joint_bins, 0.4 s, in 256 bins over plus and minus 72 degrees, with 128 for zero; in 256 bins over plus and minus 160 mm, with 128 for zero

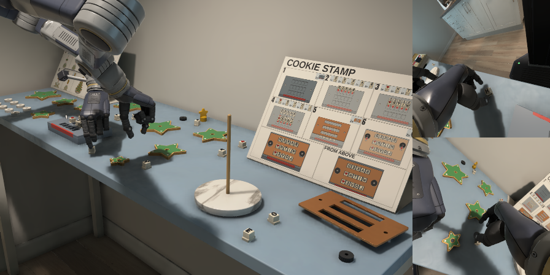R joints 71 74 -131 119 10 -55 85, 392 -223 88, 1 -1 -100, 100 0 1, 13, tips 15 27 125, 15 67 125, 7 43 74, -10 40 66, -22 40 59. L joints 7 65 -108 71 111 -54 -81, 334 -82 38, 0 0 -100, 67 75 0, 21, tips 15 -22 125, 15 -72 125, 7 -44 74, -10 -40 66, -21 -39 60. Torso joints 699. Base. Camera -246 -1144 473, 65 67 -34, 72 -70 0

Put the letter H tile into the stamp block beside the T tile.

128 129 129 130 130 127 128 37 128 128 128 128 129 128 128 128 128 128 128 128 128 128 128 128 127 128 127 128 128 127 53 128 127 129 128 128 128 128 128 128 128 128 128 128 128 128 128 128 128 128
